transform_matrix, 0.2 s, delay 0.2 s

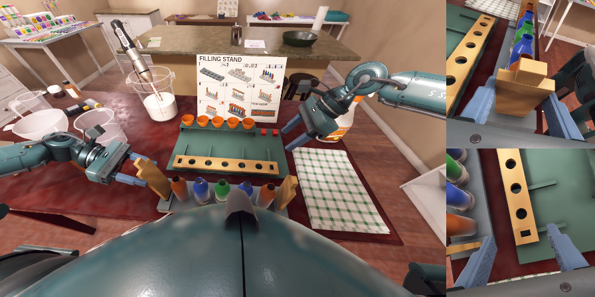R 441 -164 188, 0 47 -88, 100 0 0, 63. L 307 239 148, -4 -91 -41, -100 2 6, 55. Base. Head 5 50. Camera 106 7 514, 64 6 -76, 9 -100 0
right matrix: 0.002 1.000 0.004 0.441 0.884 -0.004 0.467 -0.164 0.467 0.003 -0.884 0.188; gripper: 0.063
left matrix: 0.049 -0.998 -0.039 0.307 -0.408 0.016 -0.913 0.239 0.912 0.061 -0.406 0.148; gripper: 0.055
base: 0.000 0.000 0.000
head: 0.087 0.868

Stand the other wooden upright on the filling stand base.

left matrix: 0.029 -0.999 -0.031 0.306 -0.478 0.013 -0.878 0.231 0.878 0.040 -0.477 0.148; gripper: 0.047
